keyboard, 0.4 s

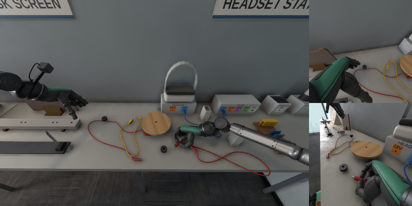R 113 524 291, -45 81 -38, -65 0 76, 2, tips 18 34 106, 19 58 107, 7 44 73, -10 40 65, -21 39 59. L -319 346 356, 49 87 -12, 18 -23 -96, 96, tips 15 12 123, 21 -106 124, 4 -106 125, -13 -107 122, -28 -104 102. Base. Head 0 35. Camera 523, 0 66 75, 100 0 0

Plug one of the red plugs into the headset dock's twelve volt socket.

R> r7 x2 thumb 0 6 -2 index 1 -5 -1 middle 0 0 -4 ring 0 0 -3 little 0 1 -2
